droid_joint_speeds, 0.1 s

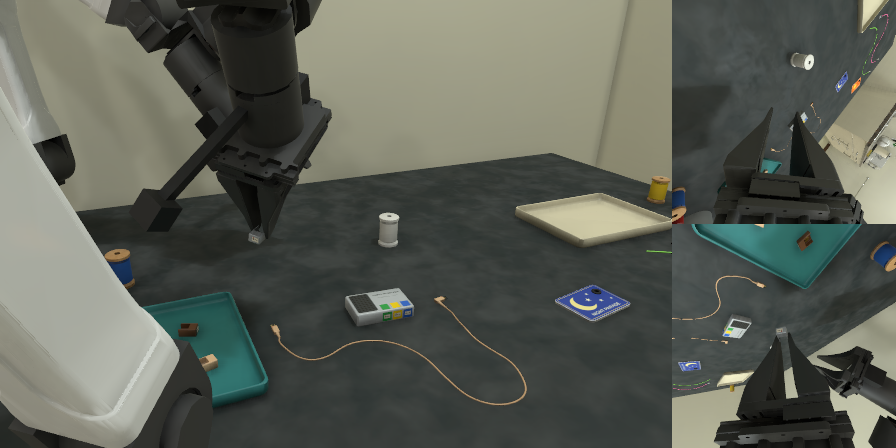R joints 41 -23 126 47 83 10, 234 -112 120, 30 41 -86, -58 80 18, 11. L joints 44 -8 127 24 88 -104, 363 58 117, 42 -45 -79, 38 -70 61, 29. Camera 53 -532 310, 49 78 -38, 85 -53 0

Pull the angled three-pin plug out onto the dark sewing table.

[1.21, -0.27, 0.32, 0.13, 0.51, 0.29, 0.89, 0.00, -0.01, 0.01, 0.06, 0.03, -0.01, 0.62]
